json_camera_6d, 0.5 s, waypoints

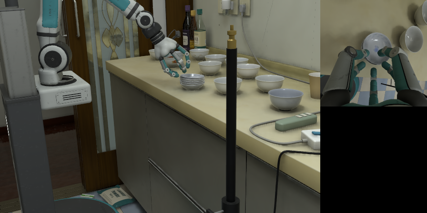R 85 -153 1660, 58 77 27, -16 44 -88, 45, tips 0 -30 147, 29 -10 147, 18 25 147, -18 25 146, -29 -9 147. Base. Camera 695, -5 -95 -30
{"arm": {"position": [0.085, -0.153, 1.660], "rotation": [0.798, -0.469, -0.379, -0.161, 0.439, -0.884], "gripper": 0.045, "thumb": [0.000, -0.030, 0.147], "index": [0.029, -0.010, 0.147], "middle": [0.018, 0.025, 0.147], "ring": [-0.018, 0.025, 0.146], "little": [-0.029, -0.009, 0.147]}, "base": [0.000, 0.000, 0.000]}

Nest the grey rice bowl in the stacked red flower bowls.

{"arm": {"position": [0.081, -0.166, 1.655], "rotation": [0.714, -0.539, -0.446, -0.167, 0.488, -0.857], "gripper": 0.045, "thumb": [0.000, -0.030, 0.147], "index": [0.029, -0.009, 0.147], "middle": [0.018, 0.025, 0.147], "ring": [-0.018, 0.025, 0.146], "little": [-0.029, -0.010, 0.147]}, "base": [0.000, 0.000, 0.000]}
